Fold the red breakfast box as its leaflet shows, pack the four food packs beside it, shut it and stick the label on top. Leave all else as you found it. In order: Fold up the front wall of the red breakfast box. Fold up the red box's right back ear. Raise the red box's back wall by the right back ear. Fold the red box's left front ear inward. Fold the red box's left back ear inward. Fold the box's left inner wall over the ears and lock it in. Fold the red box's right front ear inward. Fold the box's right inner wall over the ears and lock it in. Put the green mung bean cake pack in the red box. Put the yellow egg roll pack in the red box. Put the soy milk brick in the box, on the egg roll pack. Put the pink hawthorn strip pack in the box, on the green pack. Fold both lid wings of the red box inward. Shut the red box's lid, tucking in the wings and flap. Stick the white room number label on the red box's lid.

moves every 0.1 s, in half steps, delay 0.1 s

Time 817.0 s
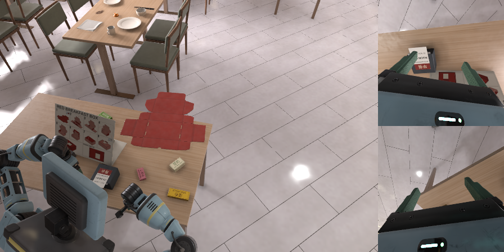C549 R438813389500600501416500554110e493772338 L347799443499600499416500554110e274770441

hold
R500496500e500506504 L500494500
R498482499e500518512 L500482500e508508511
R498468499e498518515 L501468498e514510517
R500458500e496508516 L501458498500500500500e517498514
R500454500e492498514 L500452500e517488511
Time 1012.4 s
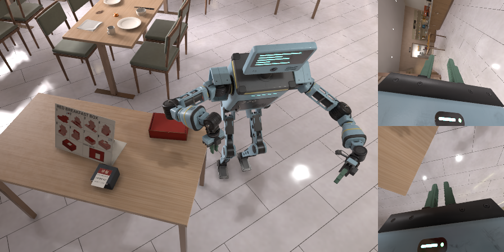C549 R531795472510598485584500555016e474770527 L692811434427518434513598512033e733798547

B509506484
B513508478
B516510472
B519512466
B522514461
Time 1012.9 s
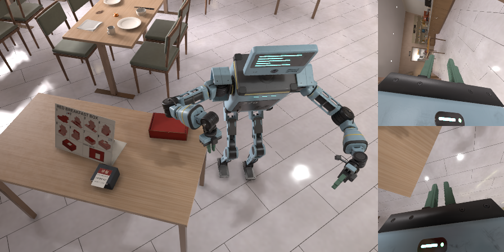C549 R526795472509598485588500548016e473770532 L684812422422518440514598511033e734798528

B525515456
B528516451
B531518447
B533520443
B535521438
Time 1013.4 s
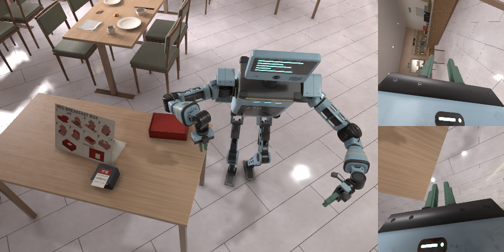C549 R513795474505598483596500529016e474770544 L657811393411518458516598507033e728798490

B538521434
B540522430
B542524427
B543525425
B545525422
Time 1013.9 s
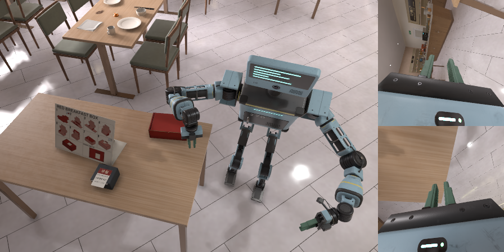C549 R499795481501598482600500505016e478770559 L619812367404518480517598503033e709798439

B546525420
B547526418
B548527417
B549527416
B549527416
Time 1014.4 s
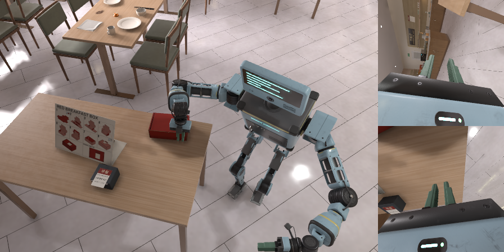C549 R484795494495598483597500474016e488770575 L563812349402518511517598498033e669798389

B549527416
B548526416
B548526417
B547526418
B546526420
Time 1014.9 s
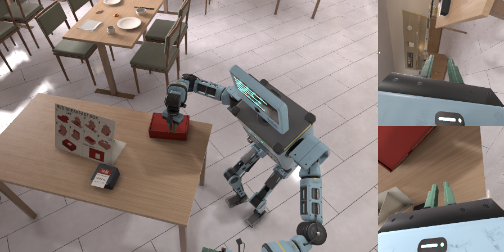C549 R472795514490598486582500442016e502770587 L496812350412518545516598492033e616798353

B545525422
B544524424
B542524427
B540523430
B538522434
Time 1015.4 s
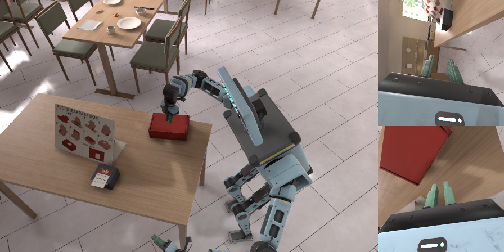C549 R468795532486598489562500421016e518770594 L444812368429518568513598488033e560798337

B535520438
B533519442
B530518446
B528517451
B525515456
